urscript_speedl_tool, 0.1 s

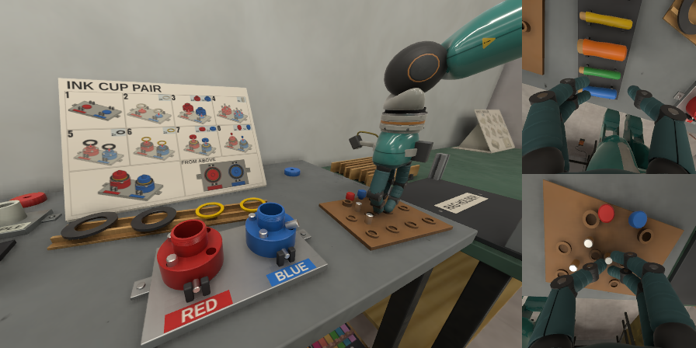R 244 178 310, 6 100 5, 81 -8 58, 2, tips 0 -12 145, 12 10 147, -12 5 145. L -342 95 73, -2 100 -2, 76 2 65, 53, tips 0 36 146, 12 -35 146, -12 -35 146. Base. Head -23 20. Camera 209, 0 34 94, 100 0 0

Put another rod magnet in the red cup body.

speedl(in_tool([0.003, -0.002, -0.025, 0.00, 0.00, 0.00]), a=5) # right
rq_move(255) # right
set_thumb([0.000, 0.000, 0.000]) # right
set_index([0.000, 0.000, 0.000]) # right
set_middle([0.000, 0.000, 0.000]) # right
speedl(in_tool([0.000, 0.000, 0.000, 0.00, 0.00, 0.00]), a=5) # left
rq_move(147) # left
set_thumb([0.000, 0.000, 0.000]) # left
set_index([0.000, 0.000, 0.000]) # left
set_middle([0.000, 0.000, 0.000]) # left
set_base([0.000, 0.000, 0.00])
set_head([0.00, 0.00])
